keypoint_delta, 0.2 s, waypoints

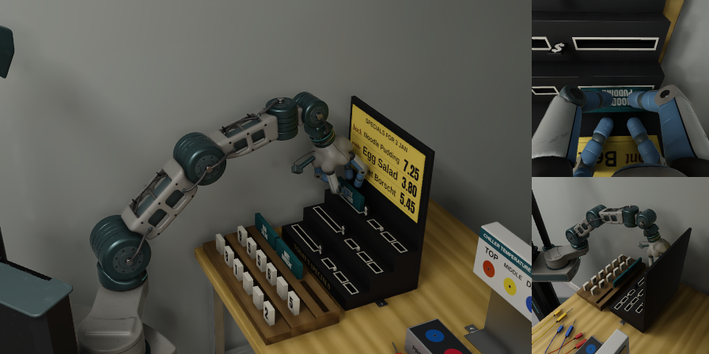R 209 931 1623, 41 88 23, 26 -35 90, 36, tips 0 -28 158, 28 0 157, 0 28 157, -28 0 158. Base. Camera 1101, 0 49 87, 100 0 0

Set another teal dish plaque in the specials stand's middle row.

R473484500495502497499499505t500500500i501500500m500500500r500500500 B500500500
